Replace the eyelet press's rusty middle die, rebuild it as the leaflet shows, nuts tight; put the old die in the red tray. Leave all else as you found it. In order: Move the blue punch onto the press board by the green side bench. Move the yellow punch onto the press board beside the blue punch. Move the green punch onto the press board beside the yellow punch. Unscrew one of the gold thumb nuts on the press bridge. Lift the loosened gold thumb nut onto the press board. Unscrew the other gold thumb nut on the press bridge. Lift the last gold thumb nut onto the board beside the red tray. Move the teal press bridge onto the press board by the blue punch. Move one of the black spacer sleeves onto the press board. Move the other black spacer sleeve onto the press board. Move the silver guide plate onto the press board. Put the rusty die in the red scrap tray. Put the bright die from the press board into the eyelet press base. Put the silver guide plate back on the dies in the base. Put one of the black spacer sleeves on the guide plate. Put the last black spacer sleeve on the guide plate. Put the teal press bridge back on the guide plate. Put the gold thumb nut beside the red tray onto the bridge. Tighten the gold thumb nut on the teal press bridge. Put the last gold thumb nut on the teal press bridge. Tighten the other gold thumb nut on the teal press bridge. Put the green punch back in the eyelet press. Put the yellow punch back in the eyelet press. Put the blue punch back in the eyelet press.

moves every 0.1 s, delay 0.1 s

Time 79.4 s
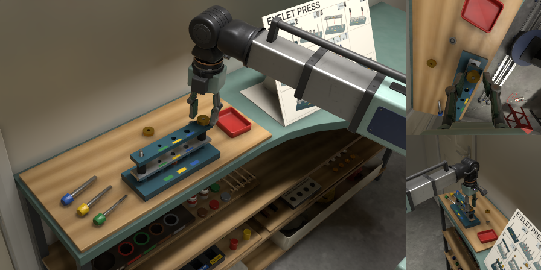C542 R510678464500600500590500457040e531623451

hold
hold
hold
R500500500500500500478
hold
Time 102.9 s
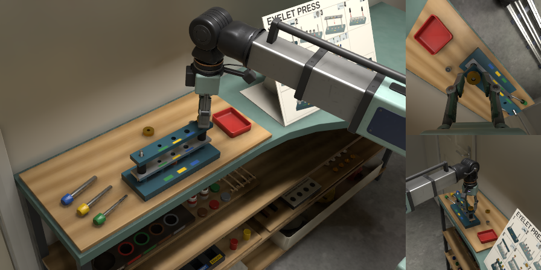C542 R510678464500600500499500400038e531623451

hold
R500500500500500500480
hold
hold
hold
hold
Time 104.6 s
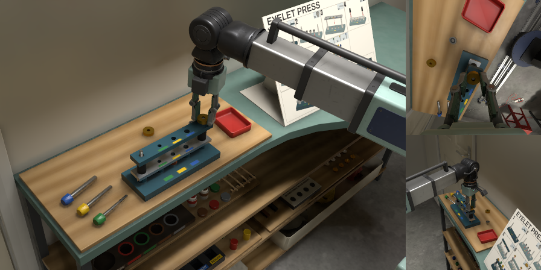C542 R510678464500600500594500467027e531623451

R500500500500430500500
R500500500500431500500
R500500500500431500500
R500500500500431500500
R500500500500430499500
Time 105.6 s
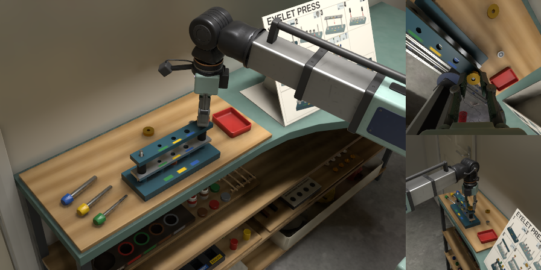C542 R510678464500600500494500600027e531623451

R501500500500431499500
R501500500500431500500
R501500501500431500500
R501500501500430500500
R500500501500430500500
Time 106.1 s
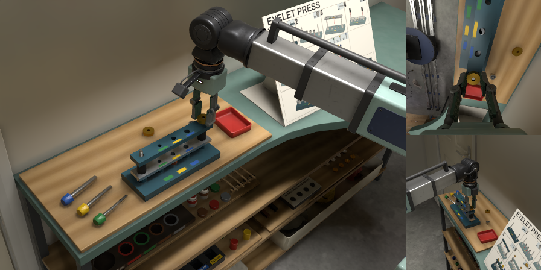C542 R510678464500600500414500551027e531623451

R500500501500430500500
R500500501500430500500
R500500501500430500500
R500500501500442500500
R500500501500463500500
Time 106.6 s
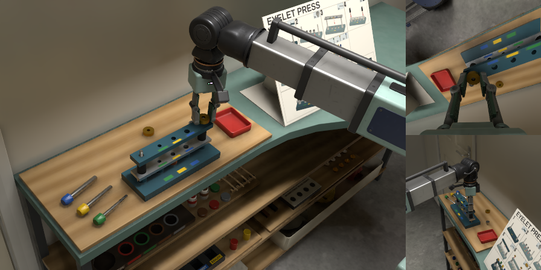C542 R510678464500600500410500456027e531623451

hold
hold
hold
hold
R500500501500500500511
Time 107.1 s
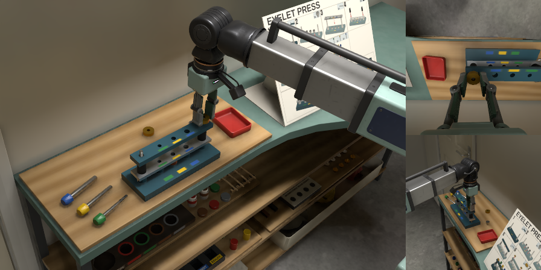C542 R510678464500600500429500430027e531623451

hold
hold
hold
R500500499500504500500
R500500499500522500500
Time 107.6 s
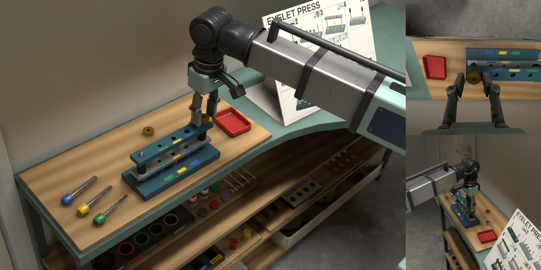C542 R510678465500600500429500430038e531623451

R500500500501543500500
R500500500501559500500
R500500500500566500500
R500500500500568500500
R500500500500569500500
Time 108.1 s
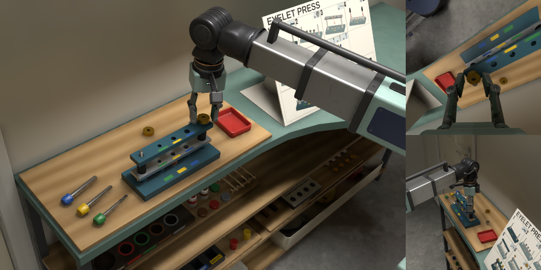C542 R510678464500600500401500488038e531623451

R500500500500570500500
R500500500500570500500
R500500500500570500500
R500500500500569500500
R500500500500569500500
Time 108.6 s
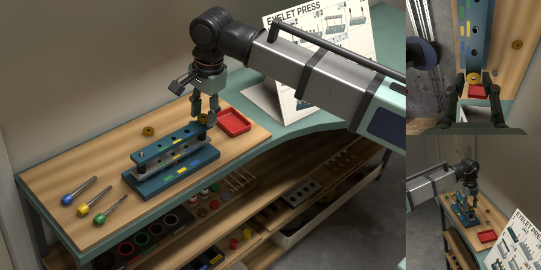C542 R510678464500600500435500576038e531623451

R500500500500570500500
R500500500500570500500
R500501500500570500500
R500501500500569500500
R500500500500569500500
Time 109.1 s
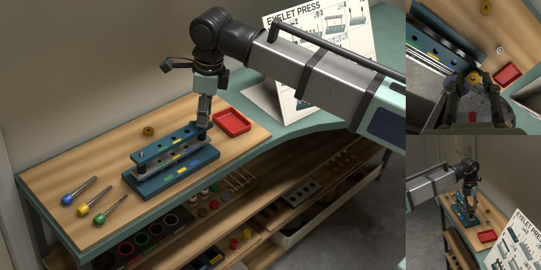C542 R510678464500600500527500596038e531623451

R500500500500569500500
R500500500500570500500
R500500500500570500500
R500500500500570500500
R500500500500570500500
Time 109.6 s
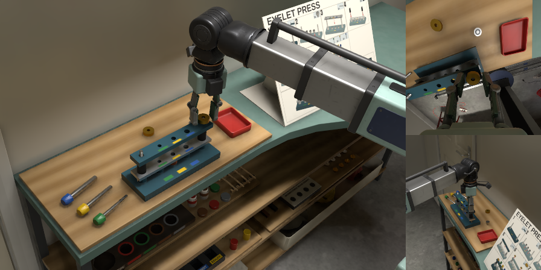C542 R510678464500600500598500522038e531623451

R500500500500569500500
R500500500500569500500
R500500500500569500500
R500500500500570500500
R500500500500570500500
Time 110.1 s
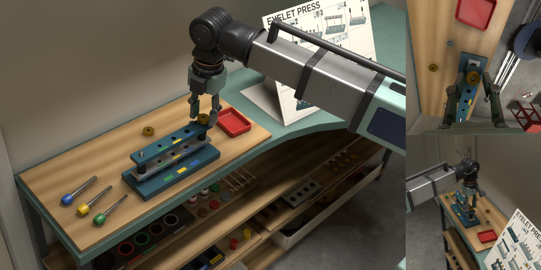C542 R510678464500600500579500439038e531623451

R500500500500570500500
R500500500500566500500
R500500500500548500500
hold
hold
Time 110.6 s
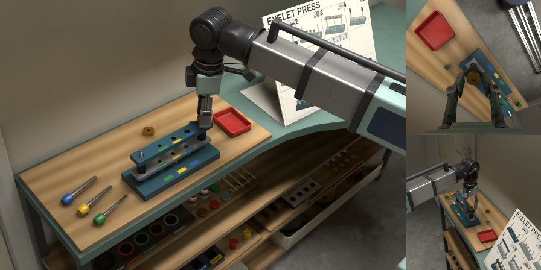C542 R510678464500600500504500400038e531623451

hold
hold
hold
R500500500501500500480
hold
hold
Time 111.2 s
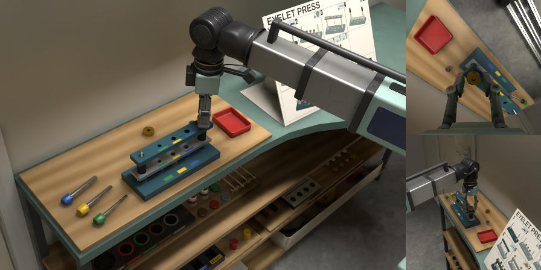C542 R510678464500600500499500400037e531623451

R500500500500500500500
hold
hold
R500500500500488500500
R500500500500467500500
R500500500500447500500
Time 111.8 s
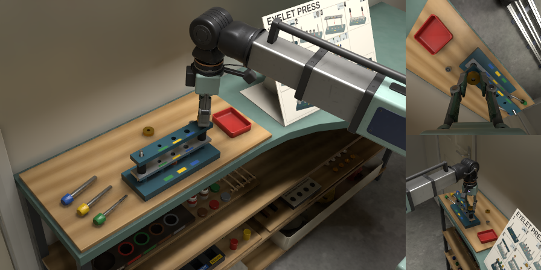C542 R510678464500600500502500400027e531623451

R500500500500435500500
R500500500500430500500
R500500500500428500500
R500500500500428500500
R500500500500428499500
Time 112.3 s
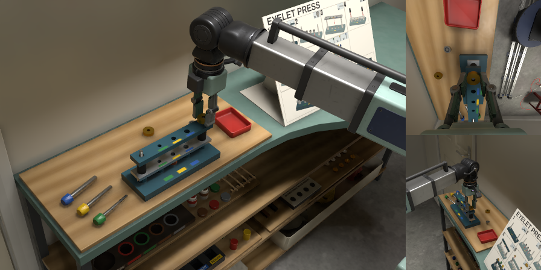C542 R510678464500600500577500436027e531623451

R500500500500428499500
R500500500500428499500
R500500500500428500500
R500500500500428500500
R500500500500428500500
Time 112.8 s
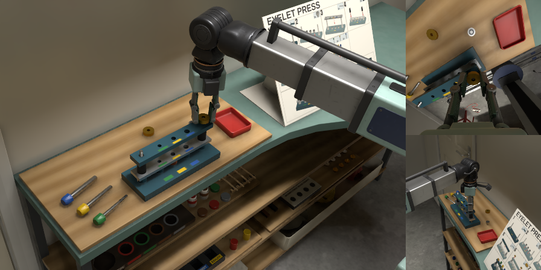C542 R510678465500600500595500531027e531623451

R500500500500428499500
R501500500500428499500
R501500500500428500500
R501500500500428500500
R501500500500428500500
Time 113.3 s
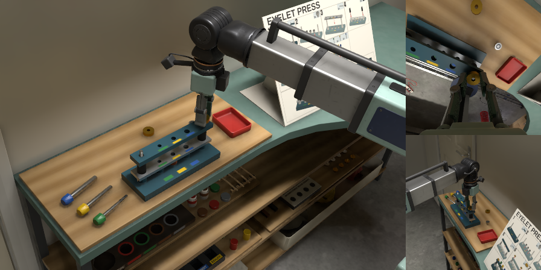C542 R510678464500600500514500599027e531623451

R501500500500428500500
R501500500500428500500
R501500500500428500500
R501500501500428500500
R501500501500428500500
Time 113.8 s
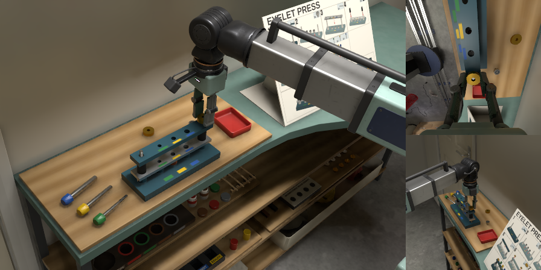C542 R510678464500600500430500572027e531623451

R501500501500428500500
R500499501500440500500
R500498501500461500500
R500497501
hold
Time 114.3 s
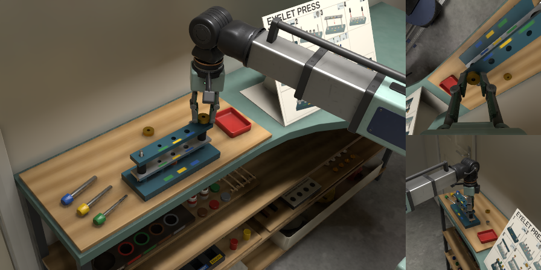C542 R510678464500600500400500491027e531623451

hold
hold
hold
R500492500
R501484501501502500500
R508473504501506500500
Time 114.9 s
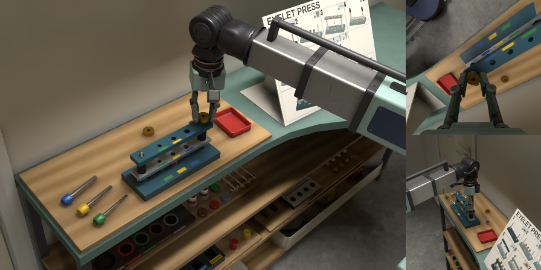C542 R510677464500600500401500485027e531622451

R517470508500511500500
R527485512500515500500
R533509514500517500500
R530534513500518500500
R523550510500519500500
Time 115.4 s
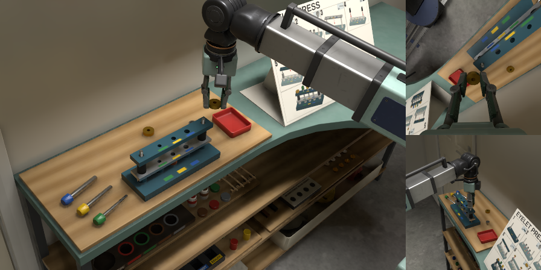C542 R518670468500600500400500500027e538616453

R515560507500520500500
R510562505500520501500
R506559503500519501500
R504552501500516501500
R502539500500511500500
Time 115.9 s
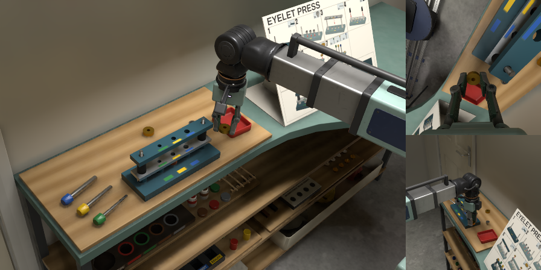C542 R524693471499600500404499527027e545635455

R501527500
R500514500
R500507500500501500500
hold
R500501500
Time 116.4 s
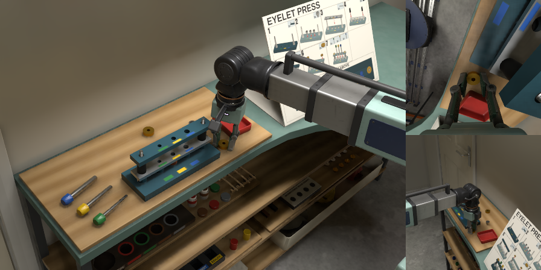C542 R525704471499600500407499536027e545645455

hold
hold
R500501500500500500517
hold
hold
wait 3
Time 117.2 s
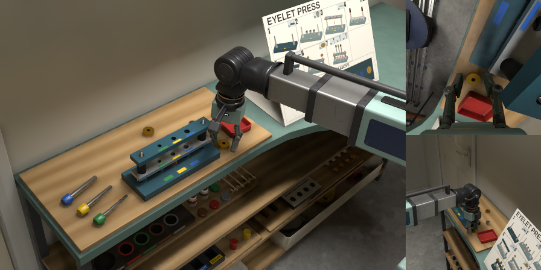C542 R525704471499600500407499537044e545645455

R500496500
R500489500
R499476500500502500500
R499462499500506500500
R497450497500509500500
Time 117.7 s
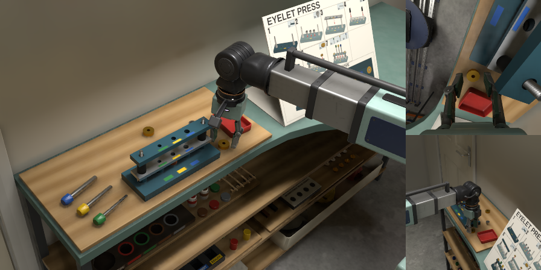C542 R525699471499600500407499538044e545642455

R494442495500512500500
R488439491500513500500
R482440487500513500500
R473445481500513500500
R465454475500514499500
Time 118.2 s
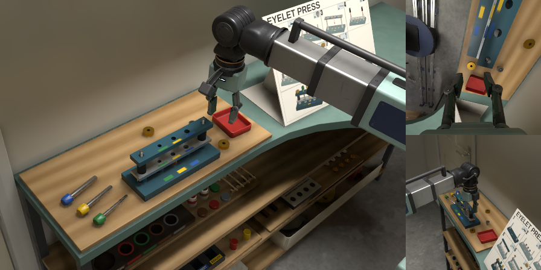C542 R520676468499600500415499552044e542623453

R457468469499514499500
R451483465499514500500
R450499465499513500500
R453514466500513500500
R463522473500511500500
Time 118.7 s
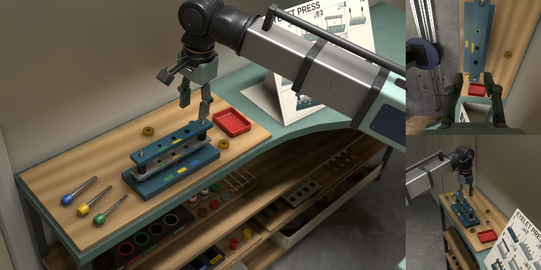C542 R502666456500600500426500568044e526613445

R475524481500509500500
R486519490
hold
hold
hold
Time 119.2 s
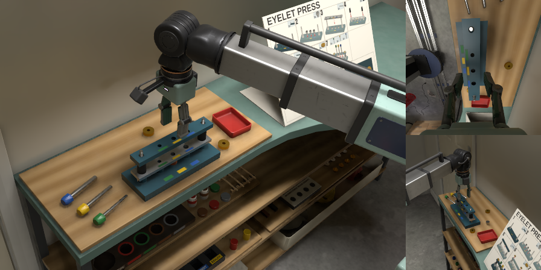C542 R494674450500600500433500575044e516619439

hold
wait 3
R500509499500501500500
R500517498
R499524499
R499524499
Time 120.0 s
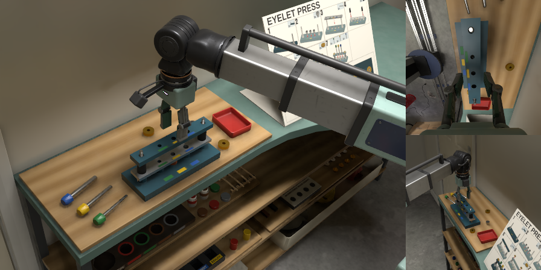C542 R493677449500600500434500575044e516622439

R500517500
hold
hold
R500501500
hold
hold
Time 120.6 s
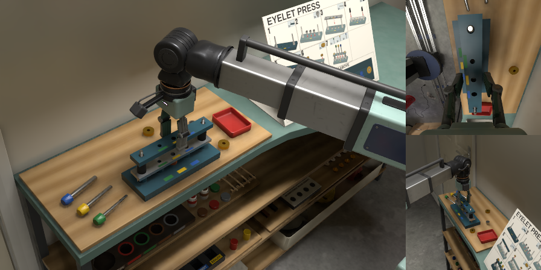C542 R493683449500600500434500575044e516627438

R500500500500500500480
hold
hold
hold
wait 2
R500495500
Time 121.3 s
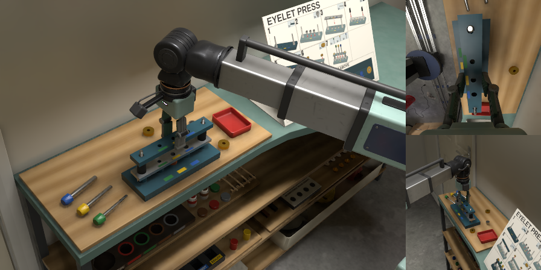C542 R493683449500600500434500575034e516627438

R500487500
R499475500
R498463500
R489460501
R476464502
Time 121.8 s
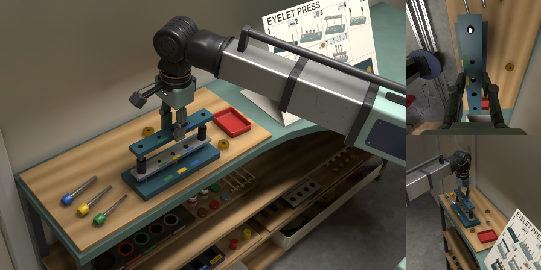C542 R493675449500600500434500575034e516622439

R460479503
R447497504
R440513504
R438525504
R440533504
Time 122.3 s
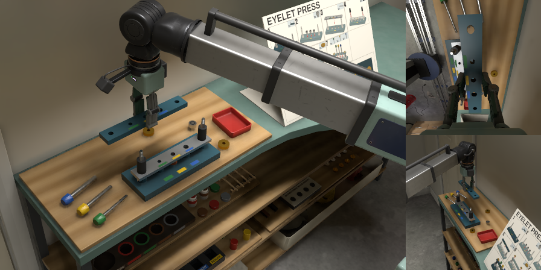C542 R475671451500600500434500575034e500616441

R443539503500499501500
R448545503
R452550503
R460552503
R470552502
